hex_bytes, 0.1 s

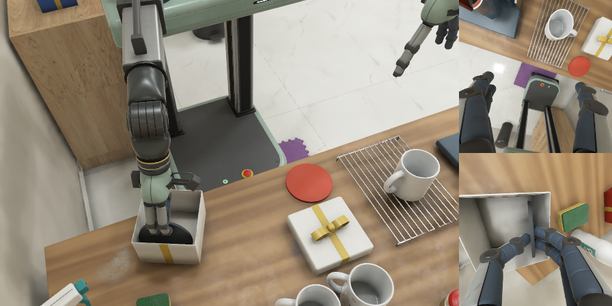R -162 726 386, -2 95 -32, -6 -32 -95, 3, tips 0 -16 145, 12 5 146, -12 5 146. L 379 538 669, 0 100 0, -80 0 -60, 126, tips 0 75 145, 12 -74 147, -12 -74 147. Camera 838, -3 79 62, 100 4 0

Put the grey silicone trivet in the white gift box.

8017D67FF8387FC7FFDE180079E800800882801800883802800800800800800800000800800800800800800800800800
